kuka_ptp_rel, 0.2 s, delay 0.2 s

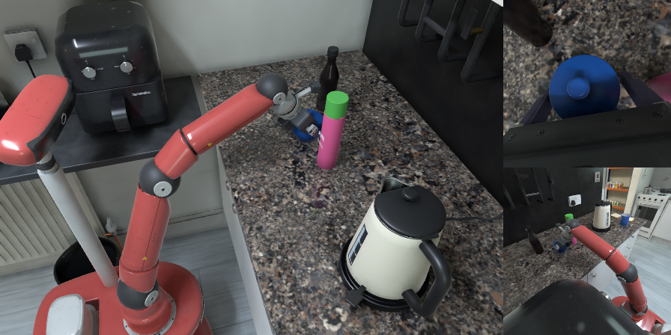R joints -41 20 -37 52 18 76 172, 620 187 939, 56 18 -81, 31 -95 0, 104. Torso joints 176. Camera 259 -597 1660, 16 67 -72, 97 -25 -1

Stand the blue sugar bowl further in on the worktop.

PTP_REL {A1 -0.75, A2 -1.31, A3 -0.17, A4 0.02, A5 -0.89, A6 1.10, A7 0.39}
GRIP(103.9)
